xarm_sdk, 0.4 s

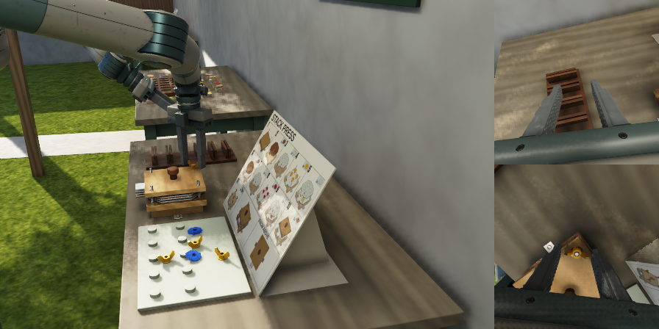R 551 129 96, 0 0 -100, 71 -70 0, 52. L 540 357 184, 76 -7 -64, -9 -100 -1, 50. Base. Camera 451 -1146 596, 19 91 -37, 98 -21 -2
right.set_servo_cartesian([551.1, 128.9, 96.4, 179.9, -0.2, 45.2])
right.set_gripper_position(346)
left.set_servo_cartesian([540.2, 356.7, 184.1, -179.3, -50.1, -5.9])
left.set_gripper_position(332)
base.move(0.0, 0.0, 0.0)

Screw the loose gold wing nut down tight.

right.set_servo_cartesian([550.6, 128.7, 97.2, 179.9, -0.2, 45.2])
right.set_gripper_position(252)
left.set_servo_cartesian([540.4, 356.6, 184.0, -179.2, -50.1, -6.0])
